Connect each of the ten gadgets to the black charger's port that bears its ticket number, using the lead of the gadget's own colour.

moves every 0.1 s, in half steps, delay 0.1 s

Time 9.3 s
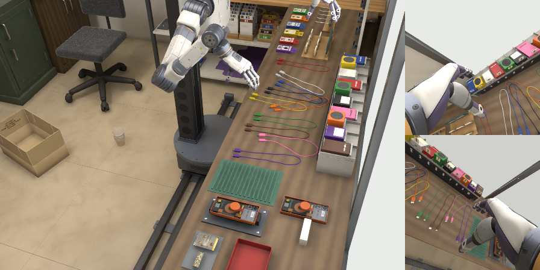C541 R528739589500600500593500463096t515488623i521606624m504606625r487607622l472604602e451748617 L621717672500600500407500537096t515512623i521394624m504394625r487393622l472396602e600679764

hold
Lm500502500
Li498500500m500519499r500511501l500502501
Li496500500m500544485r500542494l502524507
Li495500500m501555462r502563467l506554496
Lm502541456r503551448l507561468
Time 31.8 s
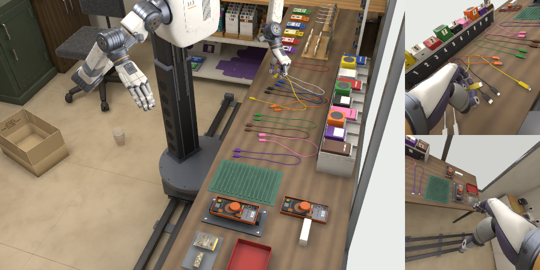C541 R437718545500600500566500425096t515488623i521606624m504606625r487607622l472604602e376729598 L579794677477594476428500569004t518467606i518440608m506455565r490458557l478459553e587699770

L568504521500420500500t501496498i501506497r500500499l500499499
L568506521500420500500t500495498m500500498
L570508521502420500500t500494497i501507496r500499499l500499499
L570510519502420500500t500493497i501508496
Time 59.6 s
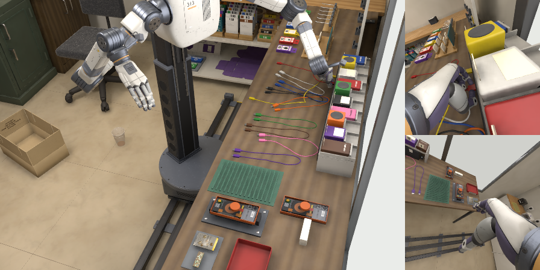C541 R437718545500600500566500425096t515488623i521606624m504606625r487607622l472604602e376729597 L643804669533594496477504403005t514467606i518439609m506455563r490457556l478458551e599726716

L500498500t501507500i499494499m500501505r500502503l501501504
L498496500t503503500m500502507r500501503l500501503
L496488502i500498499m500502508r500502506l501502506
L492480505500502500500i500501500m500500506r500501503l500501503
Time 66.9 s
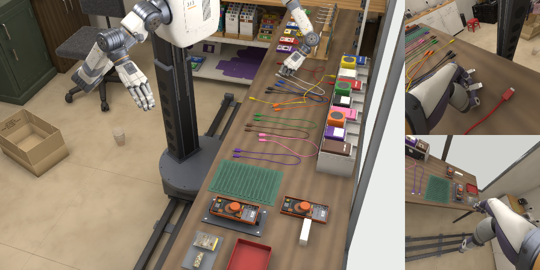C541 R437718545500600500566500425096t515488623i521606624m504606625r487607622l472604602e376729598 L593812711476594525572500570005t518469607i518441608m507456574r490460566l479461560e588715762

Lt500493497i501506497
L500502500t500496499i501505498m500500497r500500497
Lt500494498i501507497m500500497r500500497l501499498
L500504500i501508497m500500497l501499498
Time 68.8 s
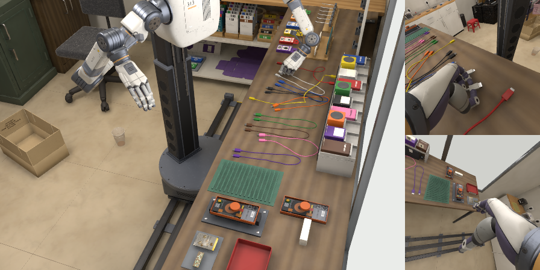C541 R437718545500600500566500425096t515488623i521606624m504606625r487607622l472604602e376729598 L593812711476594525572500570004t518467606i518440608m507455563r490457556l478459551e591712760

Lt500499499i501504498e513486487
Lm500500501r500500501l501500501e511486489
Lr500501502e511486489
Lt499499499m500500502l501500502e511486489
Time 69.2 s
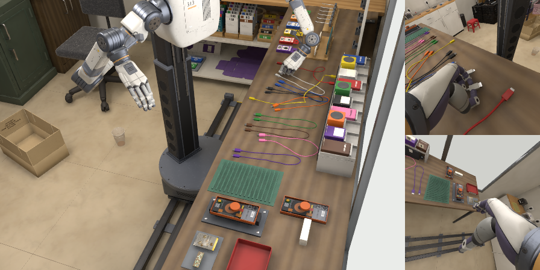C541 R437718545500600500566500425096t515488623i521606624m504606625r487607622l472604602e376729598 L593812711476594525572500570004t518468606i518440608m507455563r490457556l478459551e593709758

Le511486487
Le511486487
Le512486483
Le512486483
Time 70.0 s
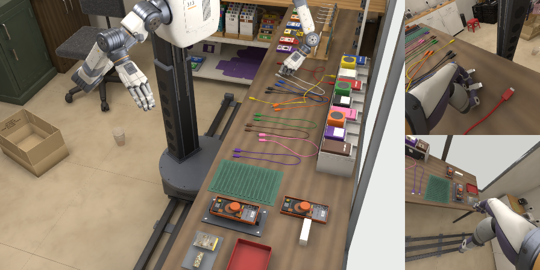C541 R437718545500600500566500425096t515488623i521606624m504606625r487607622l472604602e376729597 L593812711476594525572500570005t518468606i518440608m507455565r490458558l479459553e598703752

L500488502
L500480500
L500474500500494500500
L502470502500486500500
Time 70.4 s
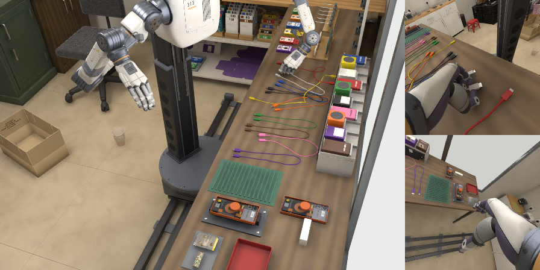C541 R437718545500600500566500425096t515488623i521606624m504606625r487607622l472604602e376729597 L593810711476594525572500570005t518468606i518440608m507455565r490458558l479459553e597701754

L507464505500474500500
L511460509500460500500
L518458516500442500500
L525458524500426500500
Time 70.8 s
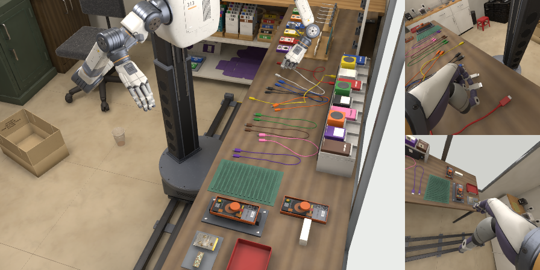C541 R437718545500600500566500425096t515488623i521606624m504606625r487607622l472604602e376729597 L594802712472594520558500581005t518468606i518440608m507455565r490458558l479459553e593697762

L527462531500416500500t500498499
L530470533498414500500
L532476533498412500500e434472565
L533482531500414500500e435478557
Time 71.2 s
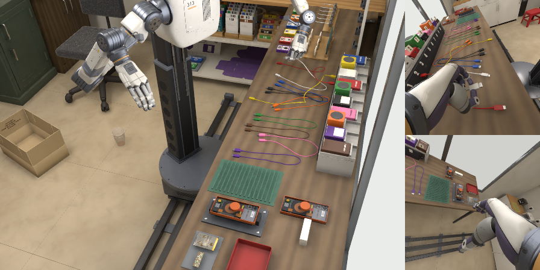C541 R437718545500600500566500425096t515488623i521606624m504606625r487607622l472604602e376729597 L599795717465594502505500600004t518467606i518440608m507455565r490458558l479459553e582689776

L533484531500414498500t500499499e435480551
L532488533500412498500e436482545
L530492533500414498500t500498499i501505497e440490538
L531492531500414498500t500497499i501506497m500500499r500499499l500500499e441496534
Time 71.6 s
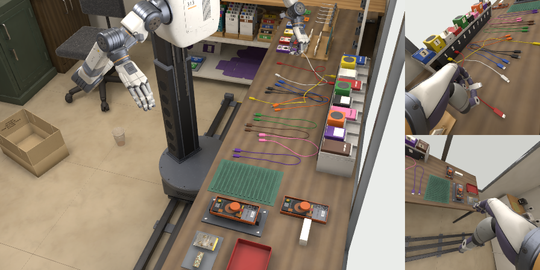C541 R437718545500600500566500425096t515488623i521606624m504606625r487607622l472604602e376729598 L606791723471594481445500584004t518467606i518440608m507455565r490458558l479459553e568685787

L533494531500414498500m500500498
L533496531500414500500t500496498i501507496r500499498
L533498531502414500500t500495498i501508496l500500499
L533500529502412498500i501507496e471530515
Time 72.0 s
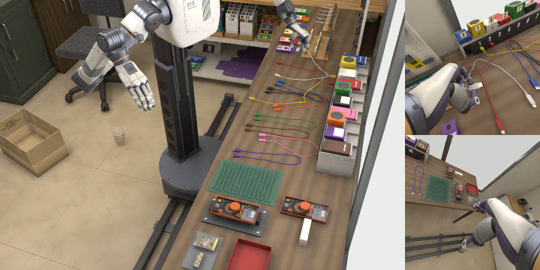C541 R437718545500600500566500425096t515488623i521606624m504606625r487607622l472604602e376729597 L613790729488594468407501536004t518468606i518441608m507455563r490457557l478459552e557686793

L535502527502412498500t500495497i501508496e484540506
L535502527502414498500t500494497e502542498
L537504524502414500500
L536506522502414500500i502508495e561524470
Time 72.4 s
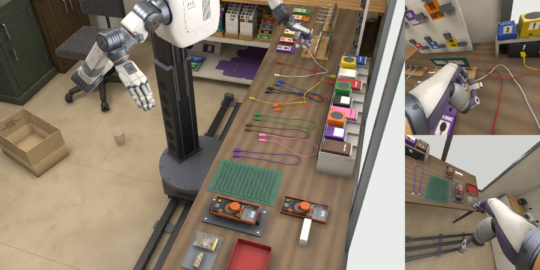C541 R437718545500600500566500425096t515488623i521606624m504606625r487607622l472604602e376729598 L621790735510594467403501474004t518467606i518441608m507455563r490457556l478459551e554693795

L538506520502414500500e601494447
L540506518504416498500e625476425
L537508512504424498500e618478418
L531510505504438500500e589488429
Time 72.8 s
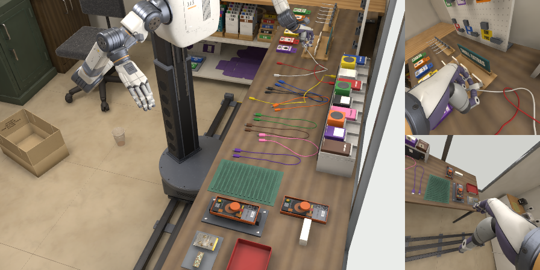C541 R437718545500600500566500425096t515488623i521606624m504606625r487607622l472604602e376729598 L629791740527594479436501423004t518467606i519441608m507455563r490457556l478459551e571693785

L522508502502452500500e565498443
L516506498502468500500e542500458
L510504499500482500500t500497499i500506497
L506502497500492500500t500499499i500504498
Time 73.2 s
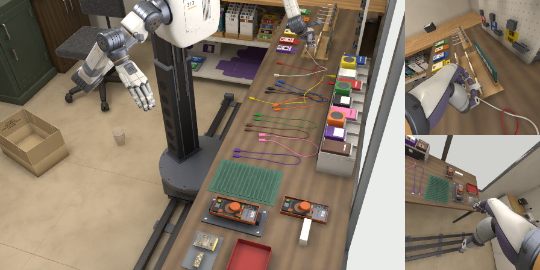C541 R437718545500600500566500425096t515488623i521606624m504606625r487607622l472604602e376729598 L634793741533594491467503406004t518467606i519441608m507455563r490457556l478459551e584692773

Lm500500501r500501501l501500501
hold
Lm500500502r500501502
B500499500
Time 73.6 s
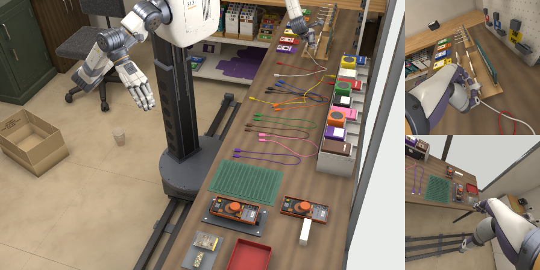C541 R437718545500600500566500425096t515488623i521606624m504606625r487607622l472604602e376729598 L635793741533594492471503404004t518468606i518441608m507455564r490458557l479459552e586692772

B502495500
L500500500 B506488500
B511479500
B516471501
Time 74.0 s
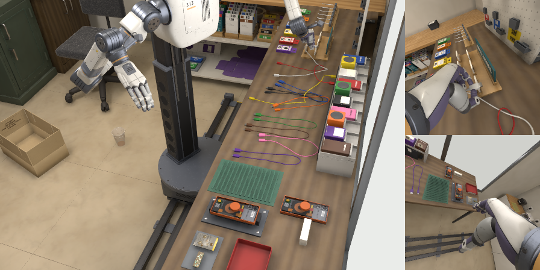C541 R436718543500600499566500425096t515488623i521606624m504606625r487607622l472604602e375729595 L634794738533594492471502404004t518468606i518441608m507455565r490458558l479459552e585692770

B520463501
B522457501
B525451500
B528447500
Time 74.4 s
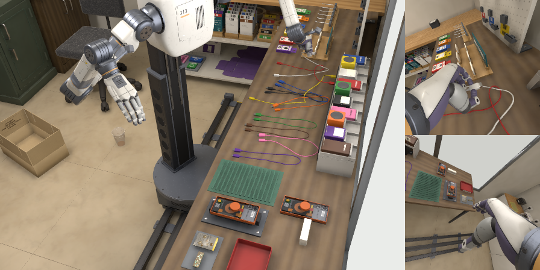C541 R430718524500600500566500425096t515488623i521606624m504606625r487607622l472604602e369729579 L627793720533594492471503404004t518468606i518441608m507455565r490458558l479459552e578692754

B530443501
B531441501
B532440501
B532438501
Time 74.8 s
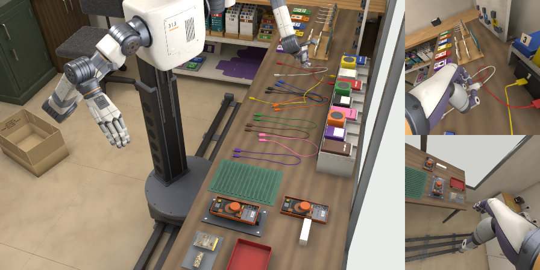C541 R420718497500600500566500425096t515488623i521606624m504606625r487607622l472604602e360729553 L616793693533594492471503404004t518468606i518441608m507455565r490458558l479459552e568692728

B531440501
B530443501
B528446501
B526450501
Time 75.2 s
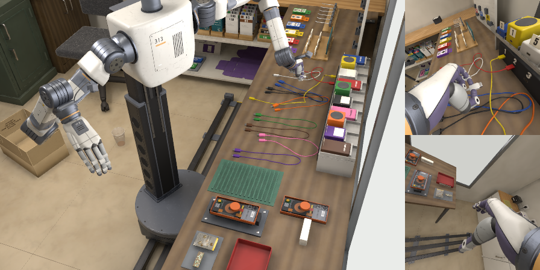C541 R409718469500600500566500425096t515488623i521606624m504606625r487607622l472604602e349729525 L606793666534594493471503404004t518468606i518441608m507455565r490458558l479459552e558692701

B523455501
B520461500
B517468500
B513476500
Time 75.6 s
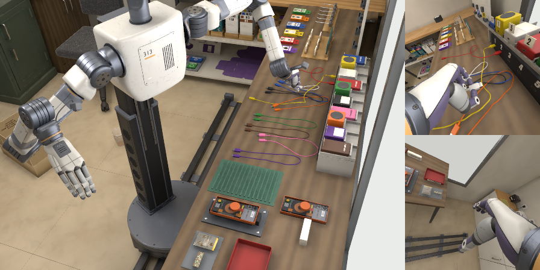C541 R402718449500600500566500425096t515488623i521606624m504606625r487607622l472604602e341729504 L598793647534594493471503404004t518468606i518441608m507455565r490458558l479459552e549692680

B508484501
B503492500
hold
hold
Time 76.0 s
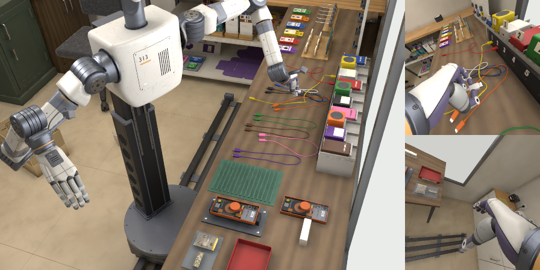C541 R400718443500600500567500425096t515488623i521606624m504606625r487607622l472604602e338729496 L595793641534594493472503404004t518468606i518441608m507455565r490458558l479459552e546692672

hold
hold
hold
hold
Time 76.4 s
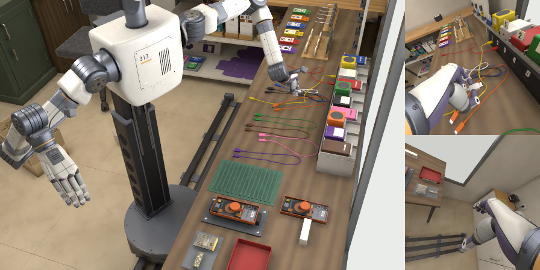C541 R400718444500600500567500425096t515488623i521606624m504606625r487607622l472604602e338729496 L596793641533594493471503404004t518468606i518441608m507455565r490458558l479459552e546692672

hold
hold
hold
L500500500
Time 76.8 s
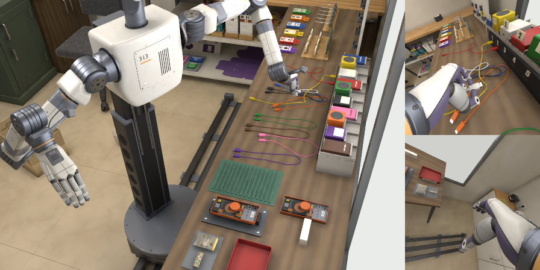C541 R400718444500600500567500425096t515488623i521606624m504606625r487607622l472604602e338729496 L596793641533594493472503404004t518468606i518441608m507455565r490458558l479459552e546692672

L504502498
L515510493
L533522487
L554536477500502500500e537514448
